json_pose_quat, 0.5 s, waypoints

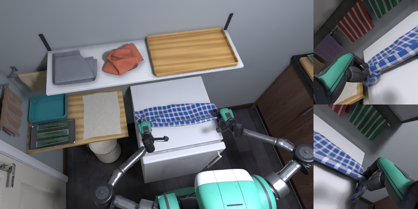R 563 -267 82, 35 0 -94, 94 0 35, 0, tips 14 33 125, 21 47 124, 4 50 124, -13 47 122, -27 48 109. L 568 211 81, 34 0 -94, -94 1 -34, 0, tips 19 -53 120, 23 -61 127, 4 -47 122, -12 -47 122, -28 -49 109. Base. Camera 57 301 1360, 45 -13 -88, -20 -98 4
{"right": {"position": [0.563, -0.267, 0.082], "rotation": [0.125, 0.695, 0.697, 0.124], "gripper": 0.000, "thumb": [0.014, 0.033, 0.125], "index": [0.021, 0.047, 0.124], "middle": [0.004, 0.050, 0.124], "ring": [-0.013, 0.047, 0.122], "little": [-0.027, 0.048, 0.109]}, "left": {"position": [0.568, 0.211, 0.081], "rotation": [0.123, -0.694, 0.699, -0.123], "gripper": 0.000, "thumb": [0.019, -0.053, 0.120], "index": [0.023, -0.061, 0.127], "middle": [0.004, -0.047, 0.122], "ring": [-0.012, -0.047, 0.122], "little": [-0.028, -0.049, 0.109]}, "base": [0.000, 0.000, 0.000]}

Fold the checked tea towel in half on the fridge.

{"right": {"position": [0.529, -0.266, 0.059], "rotation": [0.122, 0.695, 0.698, 0.122], "thumb": [0.016, 0.046, 0.121], "index": [0.020, 0.042, 0.122], "middle": [0.004, 0.049, 0.124], "ring": [-0.012, 0.047, 0.122], "little": [-0.028, 0.049, 0.109]}, "left": {"position": [0.533, 0.212, 0.059], "rotation": [0.120, -0.694, 0.700, -0.120], "thumb": [0.021, -0.079, 0.103], "index": [0.019, -0.032, 0.114], "middle": [0.004, -0.042, 0.119]}}
